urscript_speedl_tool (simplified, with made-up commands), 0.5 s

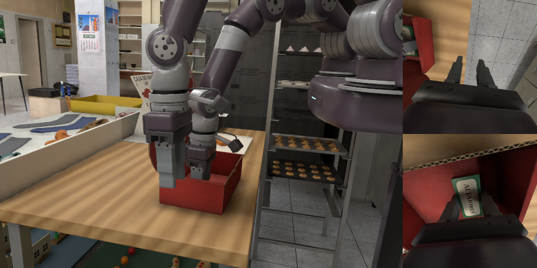R 12 326 712, 0 100 1, -30 1 -95, 49. L -43 211 510, 6 100 -2, -30 0 -95, 34. Base. Camera 347, 1 25 97, 100 -4 0

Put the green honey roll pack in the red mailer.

right: speedl(in_tool([0.000, 0.000, 0.002, -0.01, 0.00, 0.02]), a=5)
right: rq_move(43)
left: speedl(in_tool([0.000, 0.000, 0.000, 0.00, 0.00, 0.00]), a=5)
left: rq_move(162)
set_base([0.000, 0.000, 0.000])
